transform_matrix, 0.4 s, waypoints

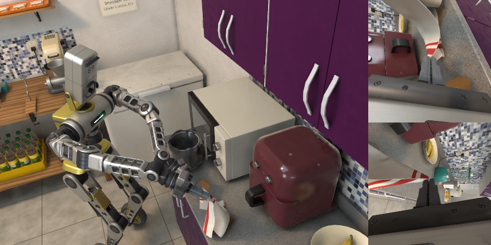R 800 -268 241, 91 11 -41, 41 5 91, 2. L 692 -114 87, 88 -14 -46, -45 7 -89, 1. Camera 1153 -992 1163, -39 71 -59, 90 42 -10
right matrix: -0.118 0.406 0.906 0.800 0.993 0.048 0.108 -0.268 0.000 0.913 -0.408 0.241; gripper: 0.002
left matrix: -0.161 -0.454 0.876 0.692 -0.987 0.075 -0.142 -0.114 -0.001 -0.888 -0.460 0.087; gripper: 0.001

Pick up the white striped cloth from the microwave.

right matrix: -0.119 0.450 0.885 0.797 0.993 0.054 0.106 -0.278 0.000 0.892 -0.453 0.204; gripper: 0.000
left matrix: -0.129 -0.528 0.839 0.663 -0.992 0.072 -0.107 -0.125 -0.004 -0.846 -0.533 0.048; gripper: 0.000
